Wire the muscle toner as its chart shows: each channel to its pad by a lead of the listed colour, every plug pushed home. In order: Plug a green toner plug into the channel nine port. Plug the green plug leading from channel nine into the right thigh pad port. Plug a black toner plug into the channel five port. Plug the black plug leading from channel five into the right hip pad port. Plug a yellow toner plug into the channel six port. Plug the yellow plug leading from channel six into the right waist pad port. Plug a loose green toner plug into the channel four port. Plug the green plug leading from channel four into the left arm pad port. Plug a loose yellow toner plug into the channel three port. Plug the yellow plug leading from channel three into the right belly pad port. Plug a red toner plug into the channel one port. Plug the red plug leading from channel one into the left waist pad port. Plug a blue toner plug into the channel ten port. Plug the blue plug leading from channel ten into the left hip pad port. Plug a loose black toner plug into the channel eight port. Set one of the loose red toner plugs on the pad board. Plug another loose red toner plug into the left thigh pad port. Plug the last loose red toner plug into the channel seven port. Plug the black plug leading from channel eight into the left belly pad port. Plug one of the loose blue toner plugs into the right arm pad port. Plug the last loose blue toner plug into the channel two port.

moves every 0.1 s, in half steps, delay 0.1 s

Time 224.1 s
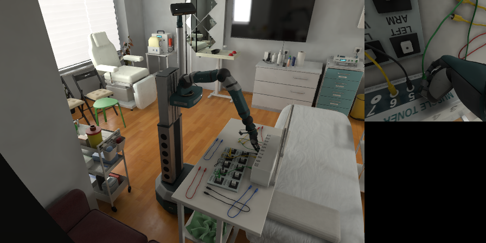C530 R627753581533548419523579556001t518537606i519559608m506545563e565632640

R494500505t500505497
Ri501495497
Rt501504497
hold
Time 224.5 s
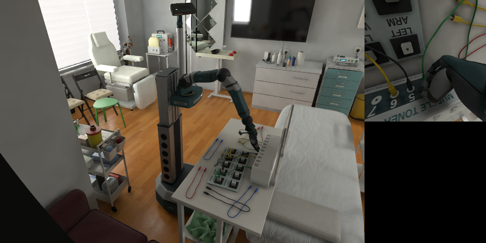C530 R627753582533548419523579556001t517536606i518559609m506545563e565632640

Rt501503498
hold
Ri501496498
Rt500502499i500497499
Rt500501500i500499500
R500498500t500499500i500501500
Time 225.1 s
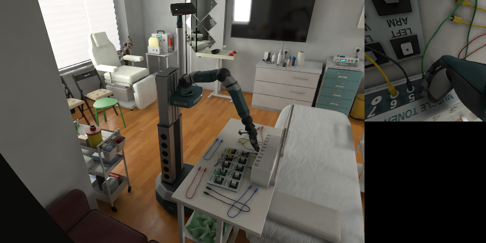C530 R627753582533548419523579557001t517536606i518559609m506545563e565632640

R500498503t500496501i499503499
R497496508t500495501i499505499
R486484522500498500500
R477468535t500498500i500502500m500499505
